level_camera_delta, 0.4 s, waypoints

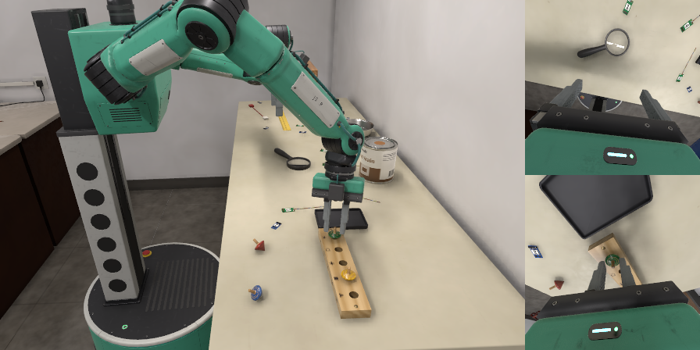R 153 496 712, -7 97 -22, 95 -1 -31, 26. L 36 333 1152, 0 100 0, 9 0 -100, 110. Base. Camera 1344, -1 45 89, 100 3 0

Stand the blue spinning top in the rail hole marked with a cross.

R468460477507508494500 L500500501500500500500 B500500500
